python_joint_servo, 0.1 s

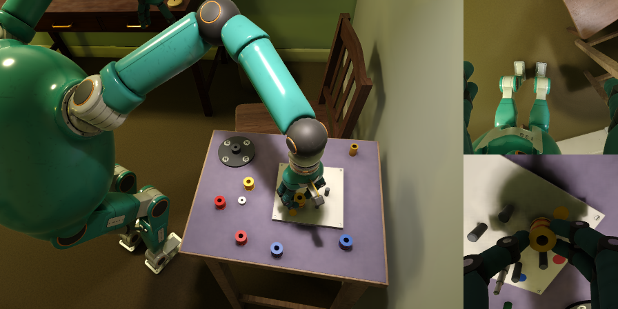R joints 142 62 110 93 64 69 -83, 230 -680 52, 1 2 -100, -83 55 0, 18, tips 0 -18 145, 12 17 146, -12 17 147. L joints 143 33 -75 87 -66 96 -3, 432 -77 208, 0 0 -100, 0 -100 0, 126, tips 0 75 145, 12 -74 147, -12 -74 147. Torso joints 337. Base. Camera -117 -849 768, 41 43 -80, 59 -79 -13
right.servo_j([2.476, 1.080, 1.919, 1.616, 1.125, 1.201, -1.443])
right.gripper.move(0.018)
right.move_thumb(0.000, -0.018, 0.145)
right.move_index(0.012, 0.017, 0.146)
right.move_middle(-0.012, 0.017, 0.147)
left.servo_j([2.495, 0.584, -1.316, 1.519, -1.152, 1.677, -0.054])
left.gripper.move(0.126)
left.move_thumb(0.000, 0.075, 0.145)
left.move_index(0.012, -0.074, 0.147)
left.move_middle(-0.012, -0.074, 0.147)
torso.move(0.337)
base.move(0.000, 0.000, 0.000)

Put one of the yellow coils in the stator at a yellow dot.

right.servo_j([2.469, 1.084, 1.932, 1.618, 1.130, 1.190, -1.446])
right.gripper.move(0.004)
right.move_thumb(0.000, -0.007, 0.141)
right.move_index(0.012, 0.008, 0.143)
right.move_middle(-0.012, 0.008, 0.143)
